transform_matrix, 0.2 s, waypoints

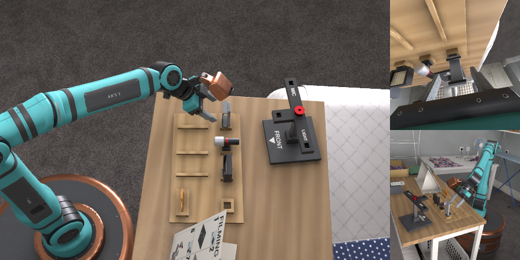R 624 218 114, 64 -8 -77, 13 99 0, 70. Camera 502 -669 1482, 4 51 -86, 99 -11 -2
matrix: -0.761 0.127 0.636 0.624 0.094 0.992 -0.085 0.218 -0.642 -0.005 -0.767 0.114; gripper: 0.070

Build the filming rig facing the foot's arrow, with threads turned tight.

matrix: -0.762 0.128 0.635 0.628 0.097 0.992 -0.083 0.218 -0.641 -0.002 -0.768 0.104
